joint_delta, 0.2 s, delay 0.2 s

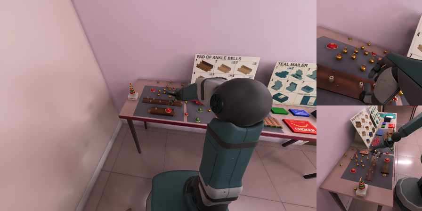R joints -4 14 119 1 32, 612 74 35, 19 33 -92, 94 -35 7, 8, tips 17 29 106, 18 61 107, 6 44 72. Torso joints 476. Base. Camera 21 173 579, 70 0 -71, 0 -100 0

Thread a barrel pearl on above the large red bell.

R501509504485499499t500501500i500502501m500500502
